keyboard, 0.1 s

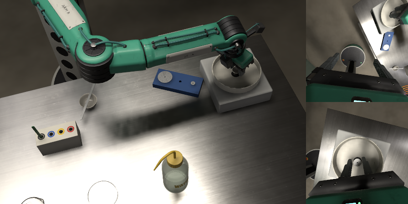R 205 1005 786, 21 96 17, 64 0 -77, 32. L 82 780 1042, 0 100 0, -42 0 -91, 110. Camera 1097, -5 83 55, 100 6 0

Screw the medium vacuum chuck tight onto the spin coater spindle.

R> q12 z7
